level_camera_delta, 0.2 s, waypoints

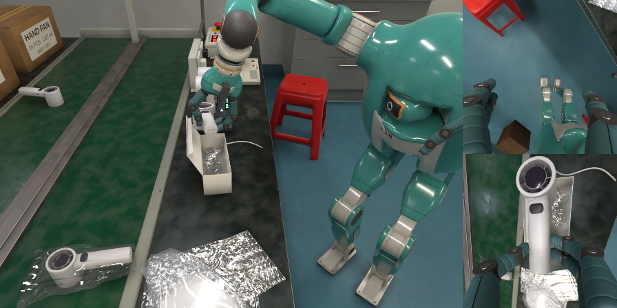R -54 425 647, -29 95 8, 95 28 17, 27, tips 0 -23 145, 12 21 147, -12 21 147. L 409 362 410, 0 100 0, -69 0 72, 126, tips 0 75 145, 12 -74 147, -12 -74 147. Camera 637, 0 63 78, 100 0 0

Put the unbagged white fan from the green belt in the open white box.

R515533505499506498485t500524490i500483493m500481493 L500500500
